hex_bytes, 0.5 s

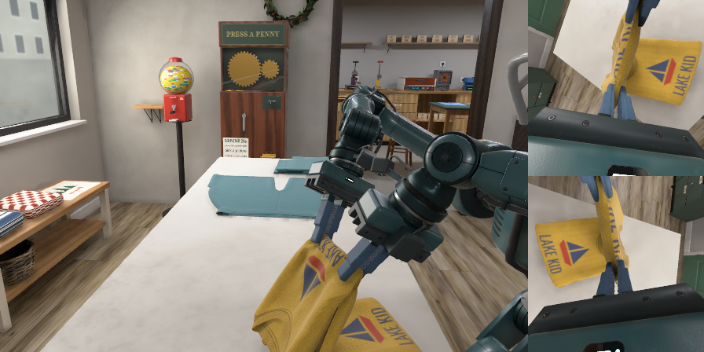R 100 284 618, -35 83 -42, -86 -47 -21, 7. L 124 282 499, -51 83 22, 86 47 20, 7. Base. Camera 1296, 0 27 96, 100 0 0

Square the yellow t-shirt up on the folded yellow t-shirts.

7CB57487D7F38257FAF687D4A8A87A825815800F48800800800
